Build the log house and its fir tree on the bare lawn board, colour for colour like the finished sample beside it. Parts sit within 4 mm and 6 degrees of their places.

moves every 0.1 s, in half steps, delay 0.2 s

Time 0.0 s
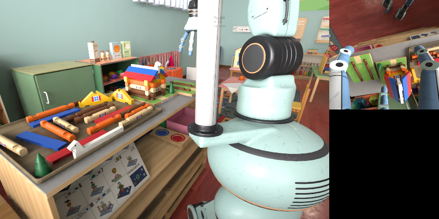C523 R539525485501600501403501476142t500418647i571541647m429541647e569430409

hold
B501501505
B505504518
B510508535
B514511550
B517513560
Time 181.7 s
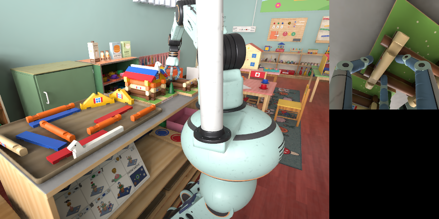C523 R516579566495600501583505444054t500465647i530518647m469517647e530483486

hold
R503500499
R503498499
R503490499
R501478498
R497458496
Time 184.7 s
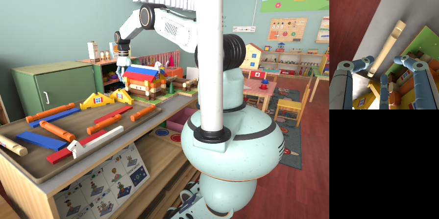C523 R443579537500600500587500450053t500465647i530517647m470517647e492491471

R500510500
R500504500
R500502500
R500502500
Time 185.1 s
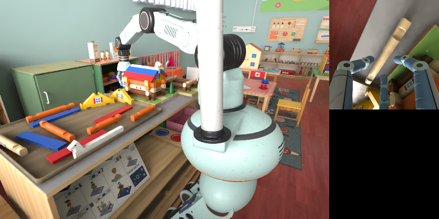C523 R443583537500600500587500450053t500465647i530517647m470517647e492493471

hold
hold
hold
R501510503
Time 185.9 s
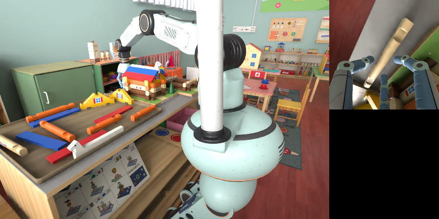C523 R443588538500600500587500450053t500465647i530517647m470517647e492496472

R500516500
R500510500
hold
hold
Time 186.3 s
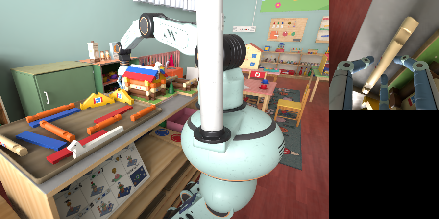C523 R443591538500600500587500450053t500465647i530517647m470517647e491498473

hold
Rt500517501i490494500m510494500
hold
Rt500518500
Rt500511498
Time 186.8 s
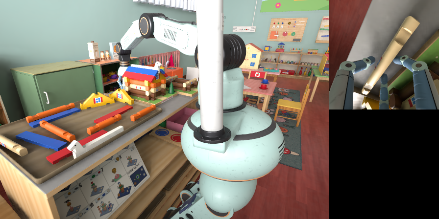C523 R443591538500600500587500450036t500477648i524514647m476514647e491498472

Rt500516495i495496498m506496498
Rt500521492i493493497m508493497
Rt500524490i492490496m510489496
Rt500526487i491485495m510485495
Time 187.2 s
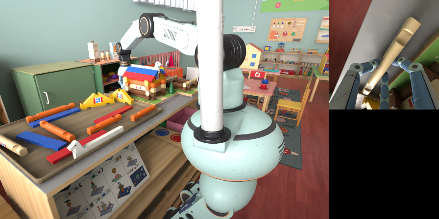C523 R443591538500600500587500450031t500483648i521516648m479516648e491498472

Rt500526485i490481493m511480493
Rt500527483i490476491m511476491
hold
hold
R500488500
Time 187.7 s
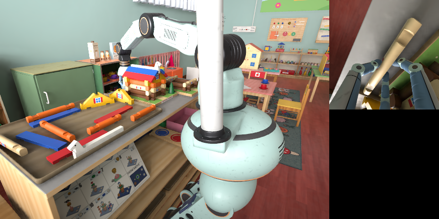C523 R443591538500600500587500450029t500484648i521515647m480515648e491498473

R500474500t500505496i498494498m501493498
R500454500t500508495i497492498m501490497
R502436501t500512493i496489497m501487496
R504418500t500517491i496487496m502486495
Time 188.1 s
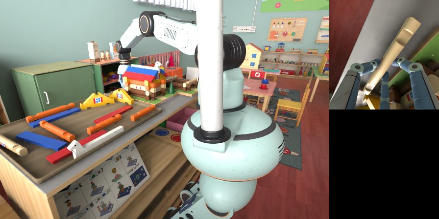C523 R443585538500600500587500450030t500481648i521514647m479514647e492494472

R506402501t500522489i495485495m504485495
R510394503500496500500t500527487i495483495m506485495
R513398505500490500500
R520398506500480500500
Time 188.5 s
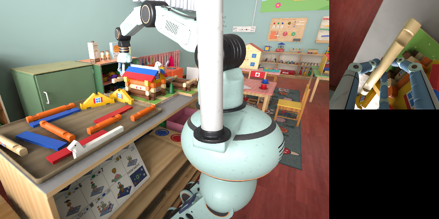C523 R445562539500600500588501452029t500481648i520514647m478512646e494484469

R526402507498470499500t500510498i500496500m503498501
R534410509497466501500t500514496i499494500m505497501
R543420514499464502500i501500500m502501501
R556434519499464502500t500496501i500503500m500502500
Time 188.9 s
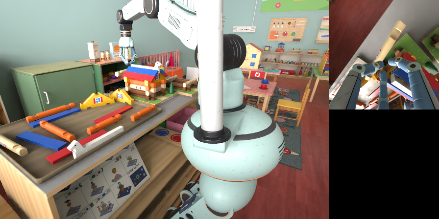C523 R450544540499600500595500469016t500493645i519508646m481509647e499477468

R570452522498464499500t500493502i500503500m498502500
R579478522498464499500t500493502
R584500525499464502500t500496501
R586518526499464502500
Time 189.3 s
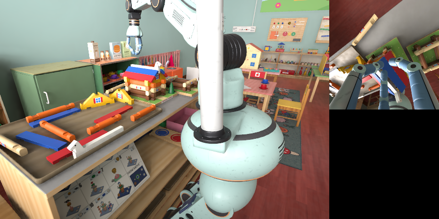C523 R464533545499600499600501496021t500489646i519510646m481511647e507470469

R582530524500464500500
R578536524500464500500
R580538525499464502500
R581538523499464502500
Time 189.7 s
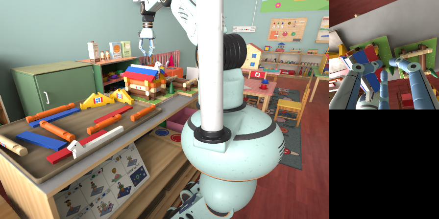C523 R485540551499600497596502527022t500487646i519511646m481511647e515466471

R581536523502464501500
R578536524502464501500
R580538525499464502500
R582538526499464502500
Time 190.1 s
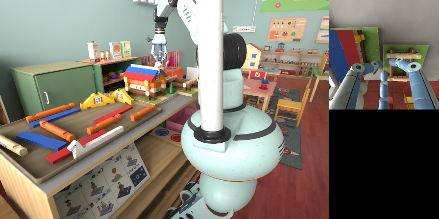C523 R503548556498600497585503553022t500487646i519511646m481511647e523467475

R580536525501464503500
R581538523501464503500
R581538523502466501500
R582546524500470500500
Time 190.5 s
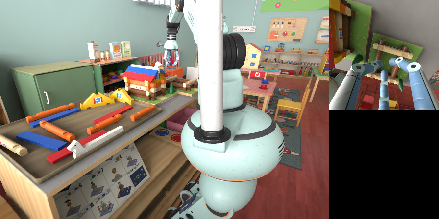C523 R518555561497600496570505571022t500487646i519511646m481511647e531472480

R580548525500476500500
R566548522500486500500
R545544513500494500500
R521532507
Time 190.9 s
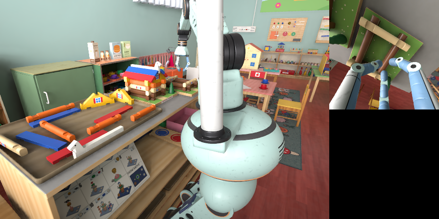C523 R535566566497600495556506583022t500487646i519511646m480511647e539480485

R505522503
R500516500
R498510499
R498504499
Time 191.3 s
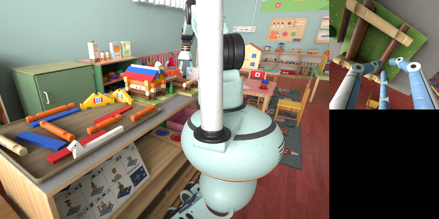C523 R538571567497600495555506583022t500487646i519511646m480511647e540483487

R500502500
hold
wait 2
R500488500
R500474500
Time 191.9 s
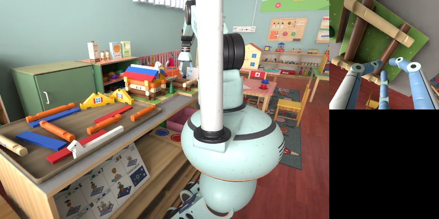C523 R538572567498600495555506583022t500487646i519511646m480511647e540483487

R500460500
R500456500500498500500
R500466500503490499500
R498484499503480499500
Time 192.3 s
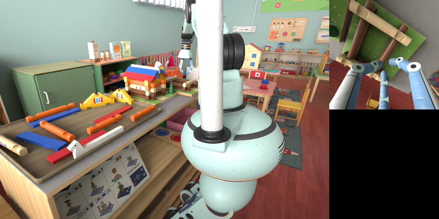C523 R538564567498600495555505584022t500487646i519511646m480511647e540480486

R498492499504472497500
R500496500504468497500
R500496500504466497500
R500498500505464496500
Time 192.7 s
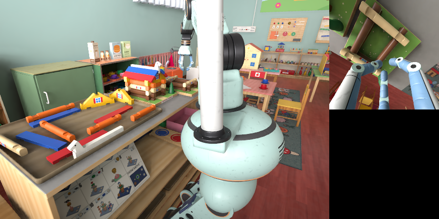C523 R538562567499600497540503592022t500487646i519511646m480511647e539477484

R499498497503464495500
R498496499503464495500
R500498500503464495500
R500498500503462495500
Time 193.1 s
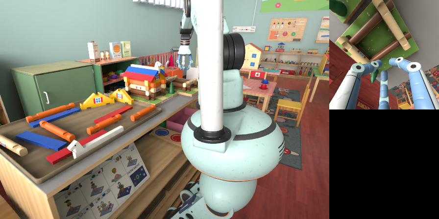C523 R538561567503600501510499599022t500487646i519511646m480511647e538475483

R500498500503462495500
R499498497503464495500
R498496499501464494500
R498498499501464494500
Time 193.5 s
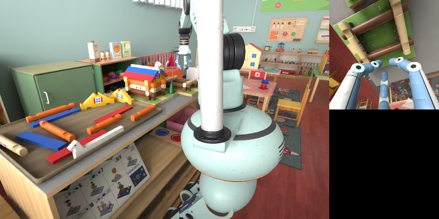C523 R538561567506600504485497599022t500487646i519511646m480511647e537472481

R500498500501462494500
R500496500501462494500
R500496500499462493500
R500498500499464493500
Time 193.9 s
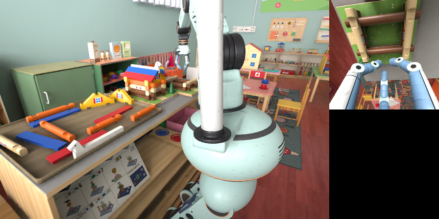C523 R538560567510599507458498591022t500487646i519511646m480511647e536470480

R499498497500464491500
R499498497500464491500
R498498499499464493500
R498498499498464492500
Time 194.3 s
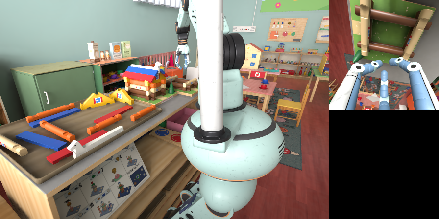C523 R538559567514599510434502575022t500487646i519511646m480511647e534468478

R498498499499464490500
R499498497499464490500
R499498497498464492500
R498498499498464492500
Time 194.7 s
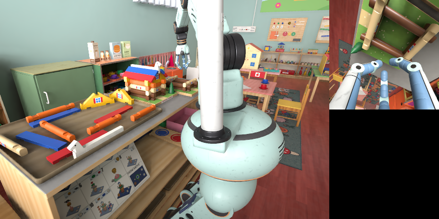C523 R538559567517598513416508554022t500487646i519511646m480511647e533467477

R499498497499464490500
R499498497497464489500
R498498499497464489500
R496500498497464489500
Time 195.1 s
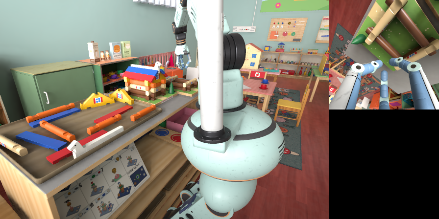C523 R538558566520597516405515528022t500487646i519511646m480511647e532465476

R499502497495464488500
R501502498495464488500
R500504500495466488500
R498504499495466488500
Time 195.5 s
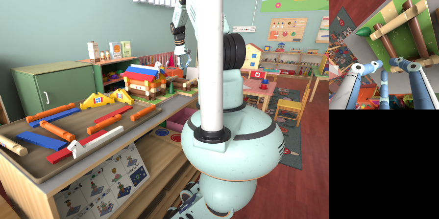C523 R537559566524595519403524501022t500487646i519511646m480511647e531464475

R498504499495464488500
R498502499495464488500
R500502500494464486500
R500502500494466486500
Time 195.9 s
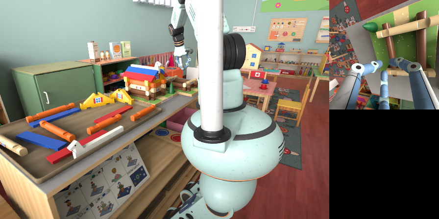C523 R537559566527594522409532474022t500487646i519511646m480511647e530463474

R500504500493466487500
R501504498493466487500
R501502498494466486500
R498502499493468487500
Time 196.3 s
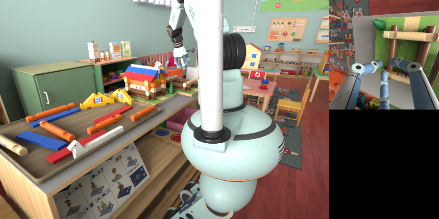C523 R537560566530592525423539449022t500487646i519511646m480511647e529463473

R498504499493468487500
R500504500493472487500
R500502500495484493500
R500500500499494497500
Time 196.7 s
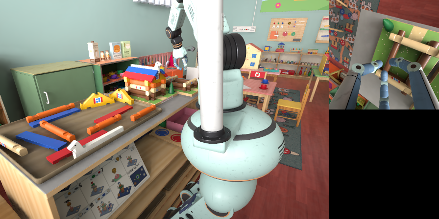C523 R537561566533590528442543430022t500487646i519511646m480511647e528462473

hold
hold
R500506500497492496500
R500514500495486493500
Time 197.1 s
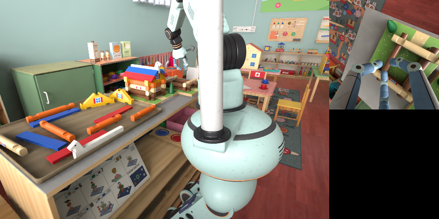C523 R537560566534590529447543427022t500487646i519511646m480511647e528462472

R500530500496490495500
R500542500
R500538500
R500526500
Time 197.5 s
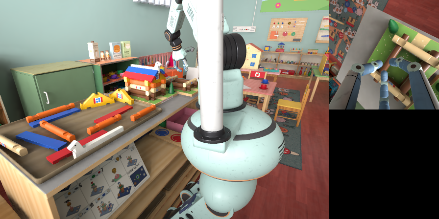C523 R537566566535589529454543422022t500487646i519511646m480511647e527465474

R500516500
R500510500
R500504500
R500502500
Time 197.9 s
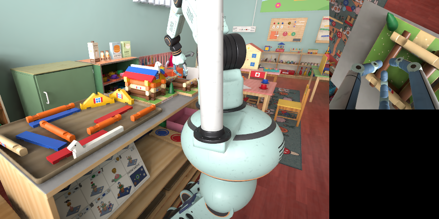C523 R537571566535589529454543423022t500487646i519511646m480511647e527467476

hold
hold
R500500500
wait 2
R501482498t500483500i507504500m494504499
R496464498t500471500i517510500m483510499
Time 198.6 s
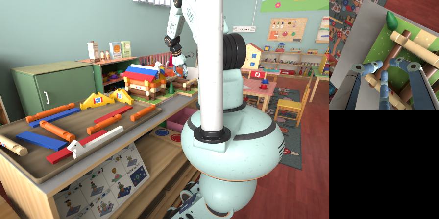C523 R537571566535589529454543423023t500487646i519511646m480511647e526467476

R473452499504502502500t500466501i526516500m474515500
R448446499504508505500t500461500i532519500m468518500
R434456496508518511500t500461500i535520500m465520500
R434472496510526515500t500467499i529516499m471516499
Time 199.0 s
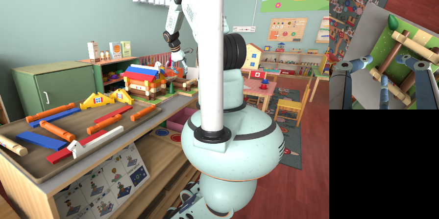C523 R531561566534589530451544425082t500451648i542525647m458525647e525463472

R440482497513530518500t500481499i518510499
R451488498513530518500t500492499
R456490497512530520500
R458490498512532520500
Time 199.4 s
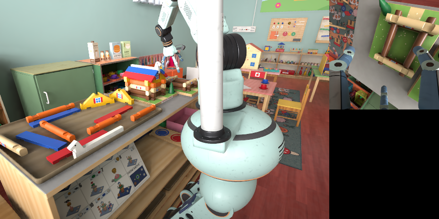C523 R517556565528591532428542444142t500418647i571541647m429541646e521461470

R460490499510530519500
R460490499510530519500
R461492497510532519500
R458492498509532521500
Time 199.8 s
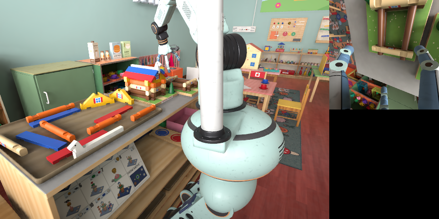C523 R509554564523592533414535463142t500418647i571541647m429541646e519461468

R458492498509530521500
R458492498507530520500
R458492498507532520500
R461492497507532520500
